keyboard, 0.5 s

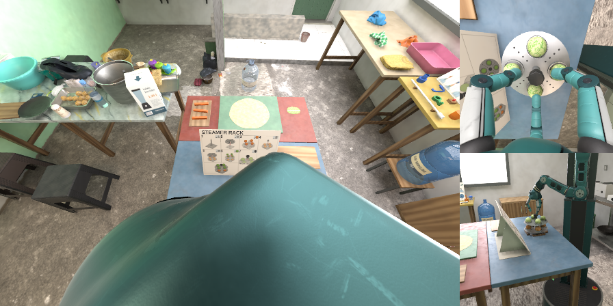R 170 735 196, 10 100 -1, -48 4 -88, 59, tips 0 -38 152, 33 19 152, -33 19 152. Base. Head -52 62. Camera 914, 0 88 47, 100 0 0

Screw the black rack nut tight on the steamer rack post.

> d24 r29 w2 k2 q11 l17
